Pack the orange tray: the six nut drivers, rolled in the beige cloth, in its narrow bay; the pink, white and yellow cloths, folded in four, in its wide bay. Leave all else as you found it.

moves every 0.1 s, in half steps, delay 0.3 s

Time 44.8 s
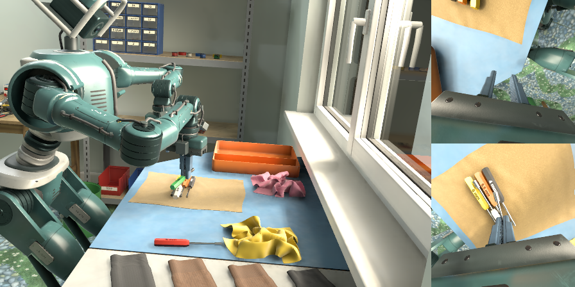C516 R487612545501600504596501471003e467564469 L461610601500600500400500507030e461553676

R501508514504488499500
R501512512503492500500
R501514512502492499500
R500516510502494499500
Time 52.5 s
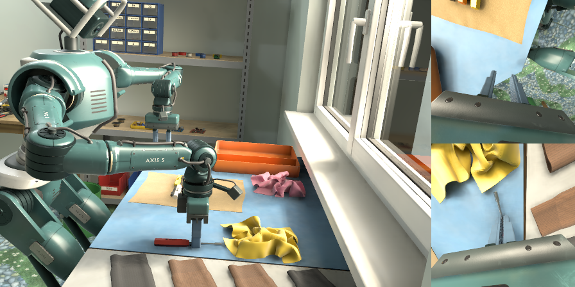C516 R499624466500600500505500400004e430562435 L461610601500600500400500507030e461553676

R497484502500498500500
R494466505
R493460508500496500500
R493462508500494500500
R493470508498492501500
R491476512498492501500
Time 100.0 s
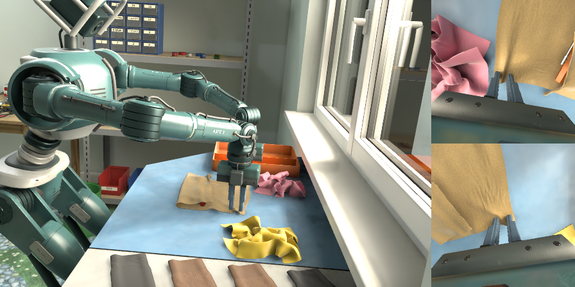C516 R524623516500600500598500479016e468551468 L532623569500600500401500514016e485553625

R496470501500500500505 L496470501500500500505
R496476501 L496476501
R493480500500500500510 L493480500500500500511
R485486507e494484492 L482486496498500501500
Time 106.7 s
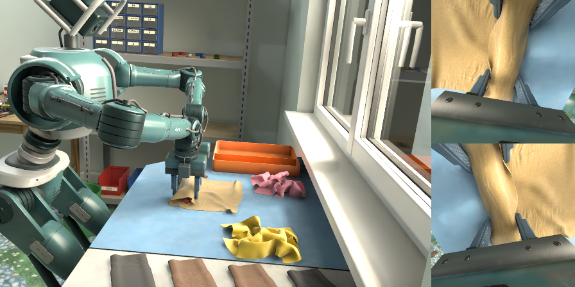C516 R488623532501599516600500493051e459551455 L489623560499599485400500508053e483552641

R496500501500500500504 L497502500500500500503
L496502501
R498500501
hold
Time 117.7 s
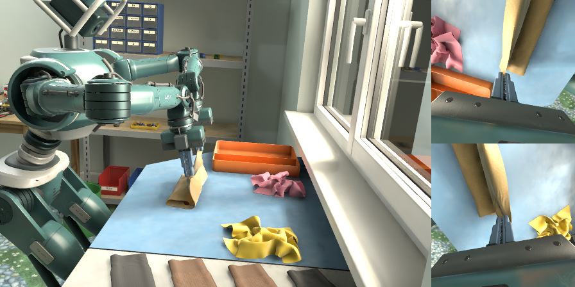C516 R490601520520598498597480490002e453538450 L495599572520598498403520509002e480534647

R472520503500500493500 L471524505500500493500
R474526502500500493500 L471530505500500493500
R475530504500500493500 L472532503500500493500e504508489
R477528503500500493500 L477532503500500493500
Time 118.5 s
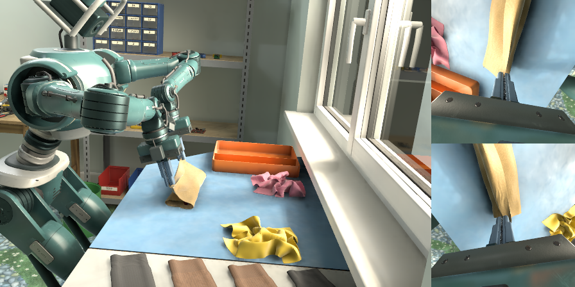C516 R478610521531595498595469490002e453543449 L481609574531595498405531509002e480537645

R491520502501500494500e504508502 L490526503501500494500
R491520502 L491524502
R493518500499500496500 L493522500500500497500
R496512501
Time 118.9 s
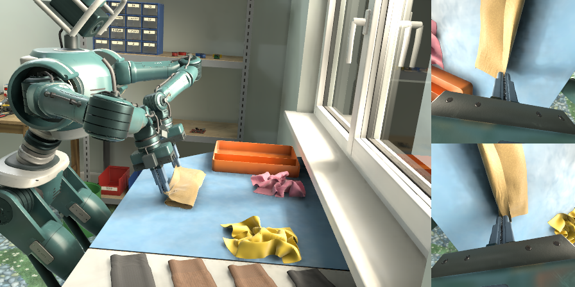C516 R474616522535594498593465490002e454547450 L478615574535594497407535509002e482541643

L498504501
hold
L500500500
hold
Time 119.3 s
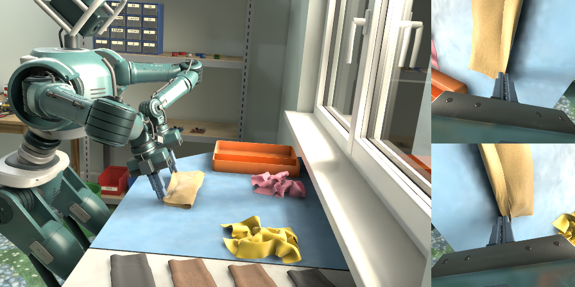C516 R473619522538593497592462490002e455549451 L476619574537593498408537509002e482544641

hold
R499504498 L500506500
R497510500 L498510501
R497514500 L496512501
R497512500 L496512501
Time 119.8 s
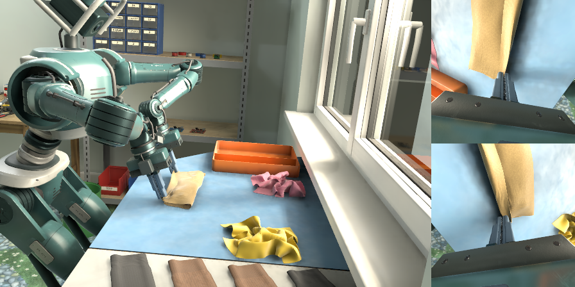C516 R473619522538593497592462490002e455549451 L476619574537593498408537509002e482544642

R497508500
L500502500
hold
hold
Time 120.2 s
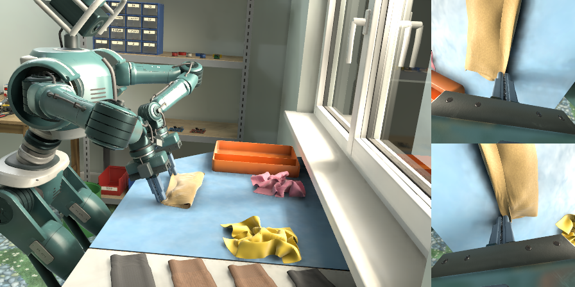C516 R472622522538593497592462490002e455550451 L475622575537593498408537509002e483546641

R500500500500500500510 L500500500500500500510
hold
hold
hold
hold
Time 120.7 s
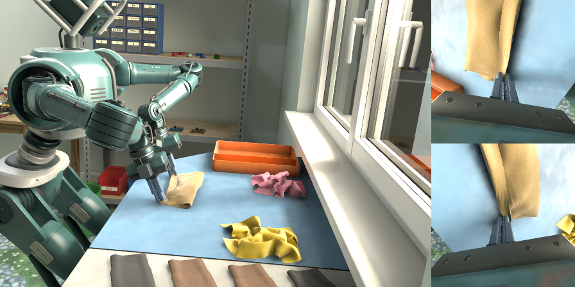C516 R472622522538593497592462490004e455551451 L475622575537593498408537509009e483546641

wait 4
R490500500499500506500 L490502500501500504500
R481502502500500510500 L481502502500500510500
R478502501501500512500 L477502503500500513500
R478502501501500512500 L478502501501500512500
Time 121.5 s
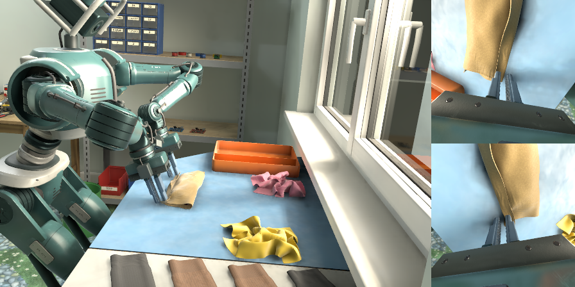C516 R472622522538593497592462490012e455551451 L475622575537593498408537509012e483546641

R481500502501500512500 L480502500501500512500
R484500502501500512500 L483502501500500510500
R486500501501500512500 L486500501500500510500
R486502501500500510500 L486500501501500512500
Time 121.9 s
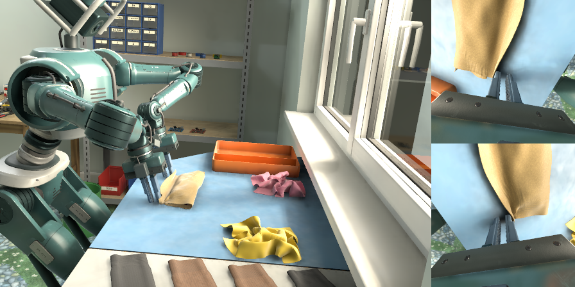C516 R467622522529596498595471490012e455550451 L470622575529596498405529509012e482547642

R488502501500500510500 L490500500500500510500
R493500500500500510503 L493500500500500510503
R498492497502500509500 L496494501500500510500
R499486496500500507508 L500486500500500507505
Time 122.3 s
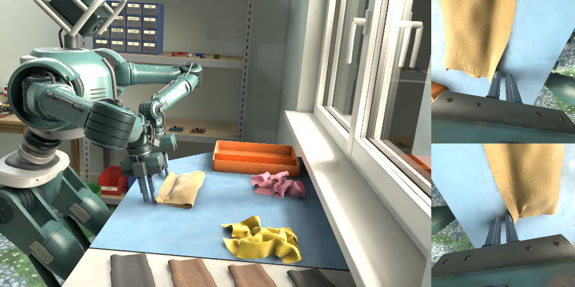C516 R464623523521598498597479490012e455550450 L467622575521598499403521509012e482547642

R500478493500500507500 L503478500500500507500
R503474490500500507505 L503472500500500507505e496474505
R504470489500500507500 L503468500500500507500e496474508
R502468486500500507505 L504468499500500507506
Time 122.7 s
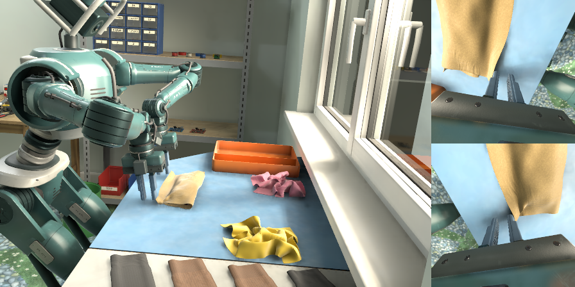C516 R463620522514599499598486490020e454549450 L467620575514599499401514509018e482546644

R503470485500500507500 L506472501502500506500
R504474482 L504474499501500504511
R508476474501506504500 L511478494499500506500
R508478464501512504505 L517484489499500506514
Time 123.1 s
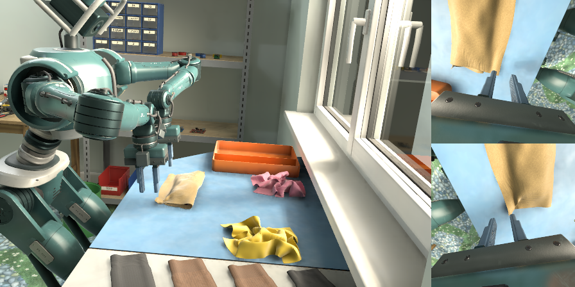C516 R464614519509600500599491489030e450545447 L468613575509600499401509509029e481542646

R510480454501516504500e455488471 L522486486501500504500
R513480448501518504500 L525486481501500504518
R515482441501524504500 L530488477
R516482435501526504504 L533488475500498503522
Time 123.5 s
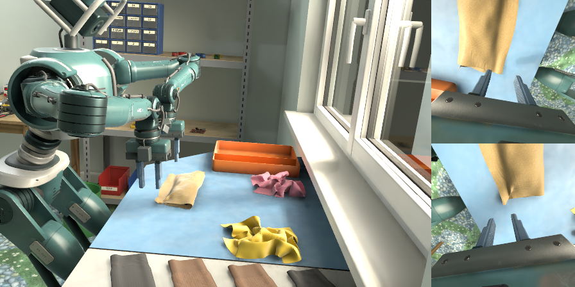C516 R465608513505600500598495483035e444542442 L470609574505600499401505509052e481540646

R518482431501528504500 L537488472501498504500
R520482427501532502500 L538490471501498504524
R521484421500534503500 L540492470
R519486425500532503500 L538494471
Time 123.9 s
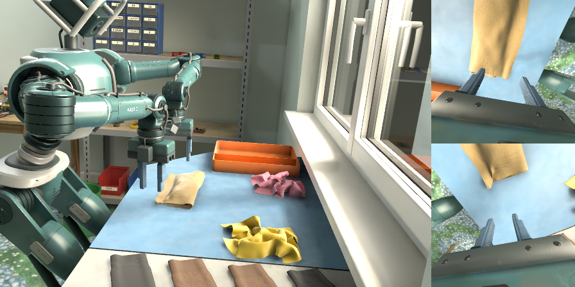C516 R469604499502600500594498466039e431542435 L477606568502600500400502508080e482539643

R510492454500520500500 L524496482498500501500
R503498485500506500500
L500500500500500500500
Le499490496
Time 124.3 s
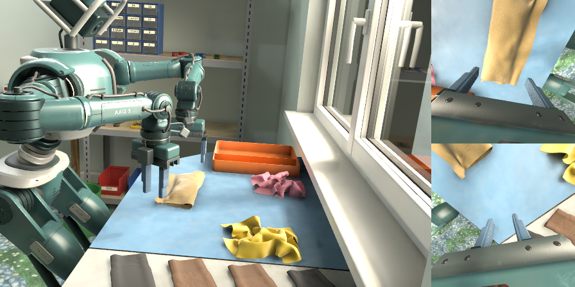C516 R472601484500600500584500446039e419543431 L485605563500600500400500508100e483539636

hold
hold
hold
R500500500
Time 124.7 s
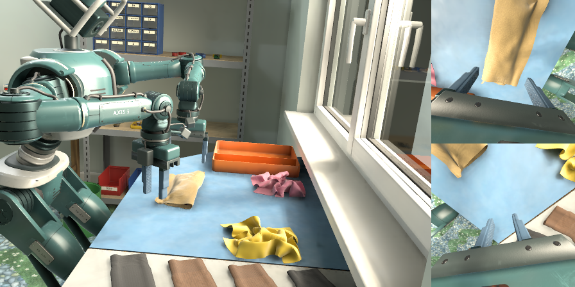C516 R473601482500600500583500444039e418544430 L486605562500600500400500508100e483539635

L502504493
L503512478
L503518468
L503518468
L504518469500500500497
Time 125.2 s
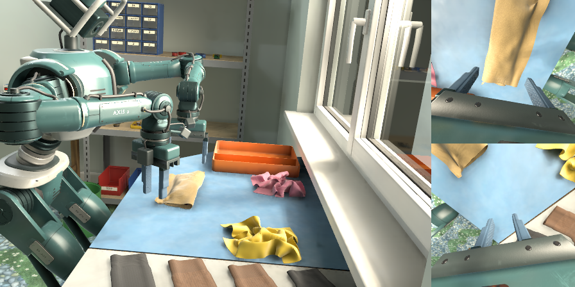C516 R473601483500600500583500444039e418544430 L486605561500600500400500508100e483538635

L504518472500500500497
L502520476
L501520482
L502518489
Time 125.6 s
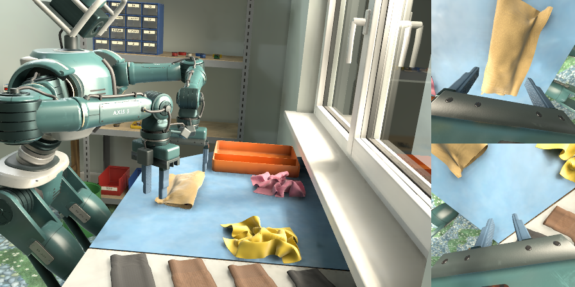C516 R473601482500600500583500444039e418544430 L487609553500600500400500508097e485541628

L499520496
L500522500
L500522500
L500522500
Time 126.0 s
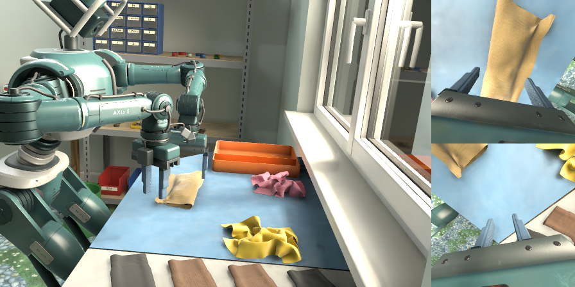C516 R473601482500600500583500444039e418544430 L487614550500600500400500508097e485544623

L500522500
L500522500
L503522500
L500518500
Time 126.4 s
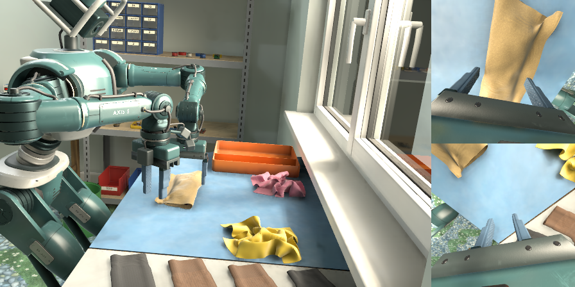C516 R473601482500600500583500444039e418544430 L487619550500600500400500508097e486547623

hold
L500502500
hold
hold
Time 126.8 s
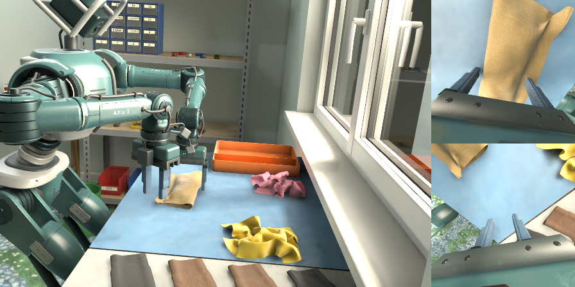C516 R473601482500600500583500444039e418544430 L487623550500600500400500508097e486549622

L500498500500500500496
hold
L500500500500500500497
hold
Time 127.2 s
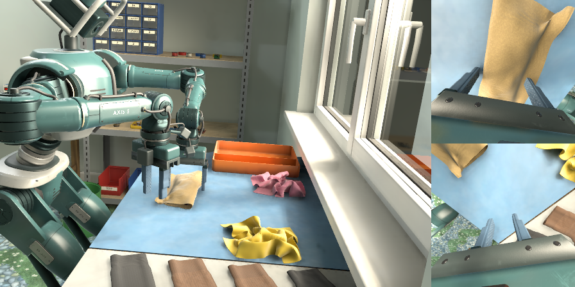C516 R473601482500600500583500444039e418544430 L487623550500600500400500508097e486550622

L500500500500500500496
hold
L500500500500500500497
hold
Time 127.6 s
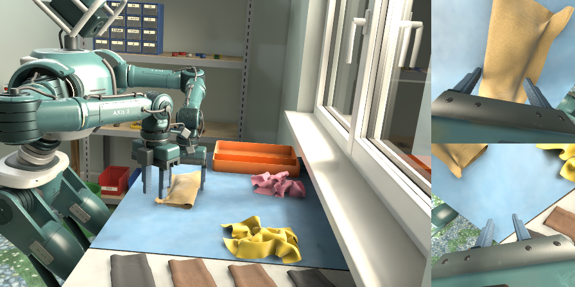C516 R473601482500600500583500444039e418544430 L487623550500600500400500508087e486549622

L500500500500500500496
hold
L500500500500500500496
hold
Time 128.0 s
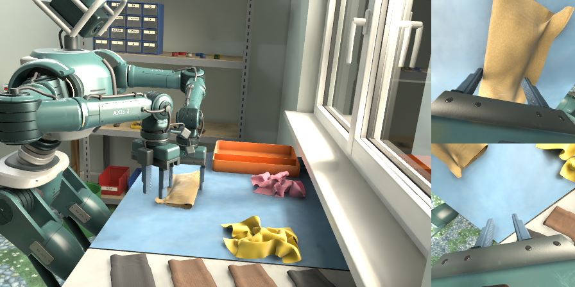C516 R473601482500600500583500444039e418544430 L487623550500600500400500508080e486549622

hold
hold
L498500501500500500496
hold
L500500500500500500497
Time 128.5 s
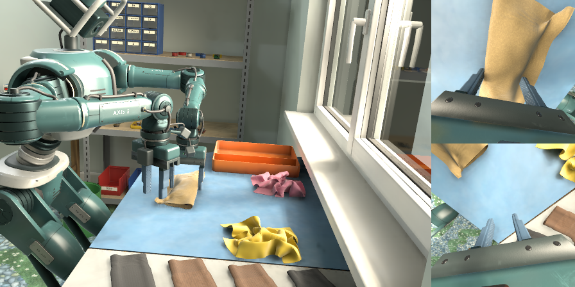C516 R473601482500600500583500444039e418544430 L487623550500600500400500508076e486549622

hold
hold
hold
L500500500500500500496
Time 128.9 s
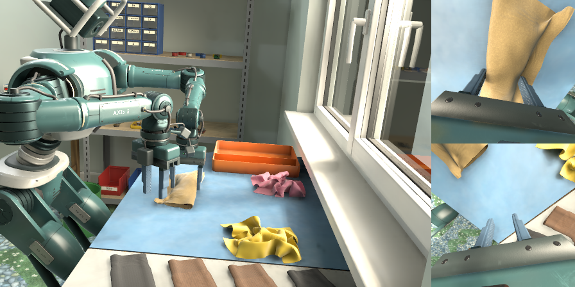C516 R473601482500600500583500444039e418544430 L487623550500600500400500508069e486549622

hold
L500500500500500500497
hold
hold
hold
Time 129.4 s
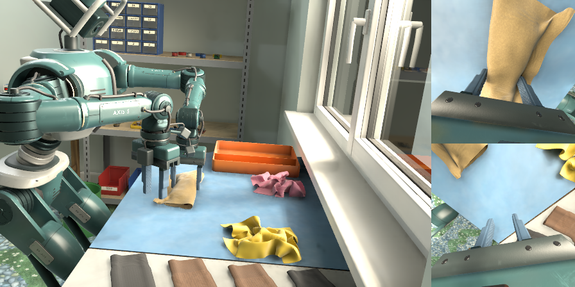C516 R473601482500600500583500444039e418544430 L487623550500600500400500508065e486549622

L500500500500500500496
hold
L500500500500500500496
hold
hold
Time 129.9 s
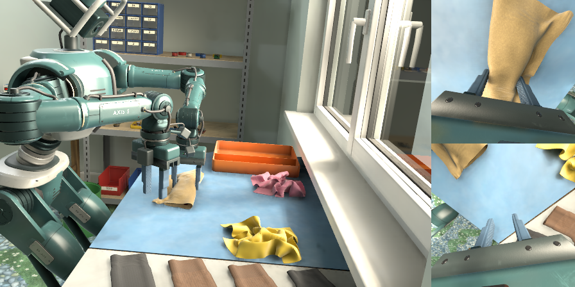C516 R473601482500600500583500444039e418544430 L487623550500600500400500508058e486549622

hold
L500500500500500500496
hold
L500500500500500500496
hold
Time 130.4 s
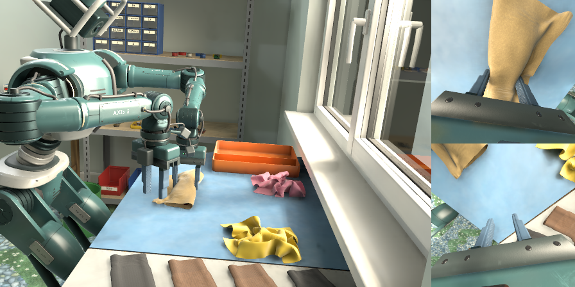C516 R473601482500600500583500444039e418544430 L487623550500600500400500508055e486549622

hold
hold
L500500500500500500496
hold
